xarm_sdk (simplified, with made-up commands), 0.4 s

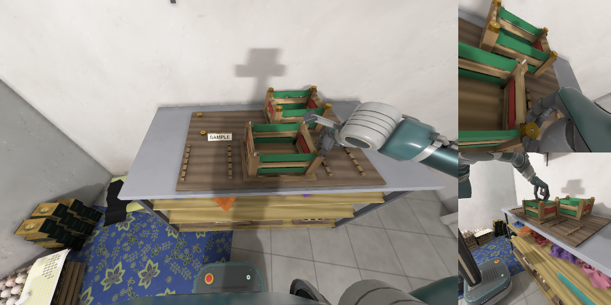R 448 -337 964, 1 0 -100, 87 -49 1, 18, tips 16 30 124, 25 62 126, 7 64 125, -10 43 56, -22 42 51. Base. Camera 129 -29 1359, 63 0 -77, -2 -100 -2
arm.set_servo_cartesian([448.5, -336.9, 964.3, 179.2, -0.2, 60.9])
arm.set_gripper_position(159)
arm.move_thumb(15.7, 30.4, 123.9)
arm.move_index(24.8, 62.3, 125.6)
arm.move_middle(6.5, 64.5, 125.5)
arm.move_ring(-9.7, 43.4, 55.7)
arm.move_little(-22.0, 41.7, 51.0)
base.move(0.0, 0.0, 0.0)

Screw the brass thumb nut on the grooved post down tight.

arm.set_servo_cartesian([448.3, -336.7, 964.2, 179.5, 0.4, 14.1])
arm.set_gripper_position(30)
arm.move_thumb(16.2, 45.8, 119.4)
arm.move_index(22.3, 53.2, 122.6)
arm.move_middle(5.6, 55.9, 121.8)
arm.move_ring(-9.8, 42.9, 55.7)
arm.move_little(-21.4, 41.0, 51.2)
base.move(-0.1, -0.1, 0.0)
